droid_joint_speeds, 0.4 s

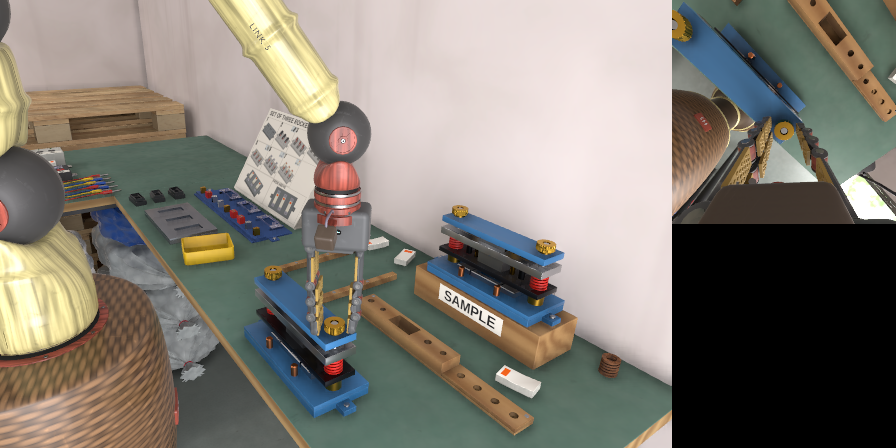R joints 11 -3 36 111 0 36 -76, 444 -76 149, 0 0 -100, 91 -42 0, 39. Torso joints 299. Base. Camera 248 -696 570, 28 88 -38, 96 -29 2

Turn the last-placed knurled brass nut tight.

[0.00, 0.00, 0.00, 0.00, -0.01, 0.00, -1.82, 0.86, 0.000, 0.000, 0.000, 0.000]
